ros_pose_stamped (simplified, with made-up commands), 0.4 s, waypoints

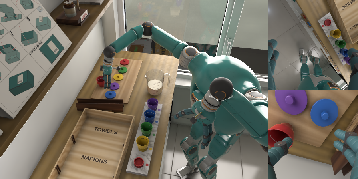R 495 -520 104, 19 -6 -98, 29 96 -1, 78, tips 0 -48 145, 12 47 146, -12 47 147. L 471 248 411, 21 -20 -96, 16 -96 23, 126, tips 0 75 145, 12 -74 147, -12 -74 147. Base. Camera 940 663 1170, -36 -65 -67, -86 51 -3
right_pose: {position: {x: 0.4955, y: -0.5205, z: 0.1044}, orientation: {x: 0.143, y: 0.984, z: -0.017, w: 0.101}}
right_gripper: {position: 0.0785}
right_thumb: {thumb_x: 0.0000, thumb_y: -0.0483, thumb_z: 0.1454}
right_index: {index_x: 0.0115, index_y: 0.0474, index_z: 0.1465}
right_middle: {middle_x: -0.0115, middle_y: 0.0473, middle_z: 0.1466}
left_pose: {position: {x: 0.4706, y: 0.2476, z: 0.4108}, orientation: {x: 0.985, y: 0.092, z: 0.098, w: 0.109}}
left_gripper: {position: 0.1261}
left_thumb: {thumb_x: 0.0000, thumb_y: 0.0751, thumb_z: 0.1454}
left_index: {index_x: 0.0115, index_y: -0.0741, index_z: 0.1465}
left_middle: {middle_x: -0.0115, middle_y: -0.0741, middle_z: 0.1465}
base: {forward: 0.0000, left: 0.0000, turn_left: 0.000}

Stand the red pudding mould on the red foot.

right_pose: {position: {x: 0.4904, y: -0.6089, z: 0.0999}, orientation: {x: 0.143, y: 0.984, z: -0.019, w: 0.102}}
right_gripper: {position: 0.0789}
right_thumb: {thumb_x: 0.0000, thumb_y: -0.0483, thumb_z: 0.1453}
right_index: {index_x: 0.0115, index_y: 0.0473, index_z: 0.1465}
right_middle: {middle_x: -0.0115, middle_y: 0.0471, middle_z: 0.1467}
left_pose: {position: {x: 0.4702, y: 0.2472, z: 0.4117}, orientation: {x: 0.985, y: 0.092, z: 0.098, w: 0.109}}
base: {forward: 0.0001, left: 0.0001, turn_left: 0.000}
